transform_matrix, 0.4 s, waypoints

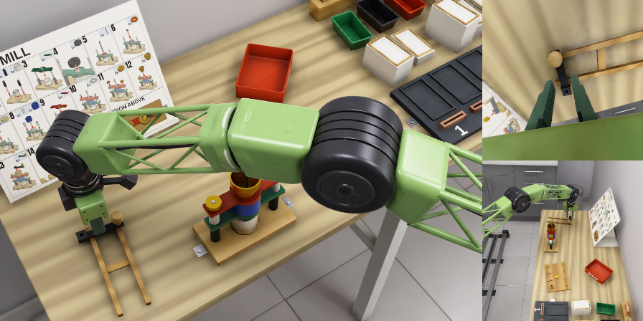R 1134 272 41, 0 0 -100, -81 58 0, 29. Base. Camera 576 704 1099, 30 -53 -79, -87 -50 1
matrix: -0.582 -0.813 -0.003 1.134 -0.813 0.582 0.001 0.272 0.001 0.003 -1.000 0.041; gripper: 0.029
base: 0.000 0.000 0.000

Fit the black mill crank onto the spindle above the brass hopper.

matrix: -0.575 -0.818 -0.003 1.134 -0.818 0.575 0.001 0.272 0.001 0.003 -1.000 0.016
